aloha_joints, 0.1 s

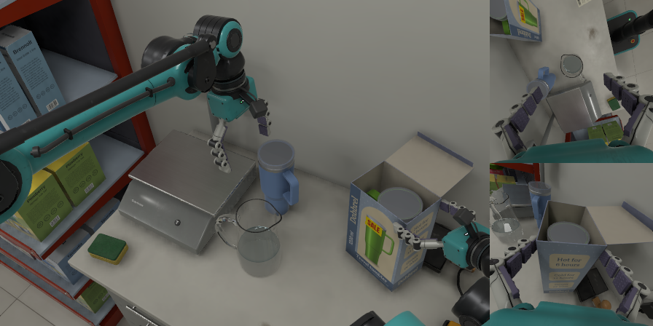R joints 23 71 129 65 81 94, 788 -259 262, 50 76 -41, 84 -55 1, 115. L joints -5 35 101 9 90 87, 645 85 431, -2 -15 -99, -99 14 0, 116. Torso joints 408. Camera 135 -274 1073, 55 40 -73, 52 -85 -7
[-0.083, 0.616, 1.758, 0.150, 1.578, 1.512, 1.00, 0.407, 1.237, 2.246, 1.140, 1.413, 1.638, 0.99, 0.408]

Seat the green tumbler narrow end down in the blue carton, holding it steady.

[-0.083, 0.619, 1.758, 0.151, 1.580, 1.512, 1.00, 0.397, 1.237, 2.255, 1.132, 1.383, 1.659, 0.65, 0.408]
